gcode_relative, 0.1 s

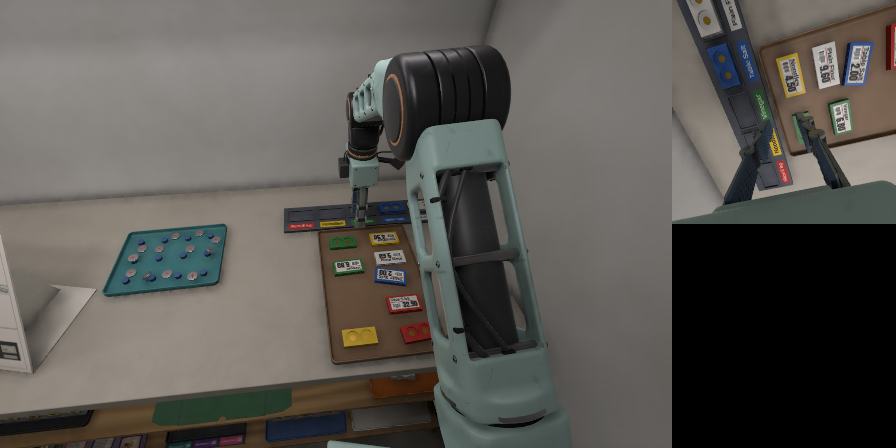R 604 148 81, 1 0 -100, -98 -22 -1, 43. Base. Camera 1 144 638, 71 7 -70, 10 -99 0

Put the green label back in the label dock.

G91 G1 X-11.4 Y9.8 Z-6.1
